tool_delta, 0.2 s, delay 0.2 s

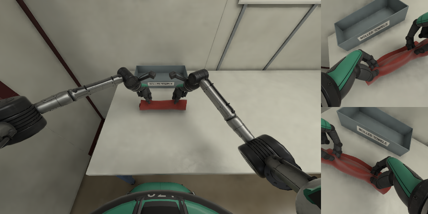R 85 482 443, -27 93 -26, -4 26 97, 6, tips 15 37 123, 23 58 124, 7 58 124, -10 43 56, -22 42 51. L -67 480 443, 27 93 -25, -4 -25 -97, 2, tips 16 -39 123, 23 -56 124, 6 -55 124, -11 -43 56, -22 -42 51. Base. Head 0 46. Camera 1340, 0 77 64, 100 0 0

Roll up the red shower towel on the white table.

R498522505522502508494t502519492i499491497m499491496r500500500l500500500 L497479505478502492498t502480492i498509497m499507496r500500500l500500500 B500500500
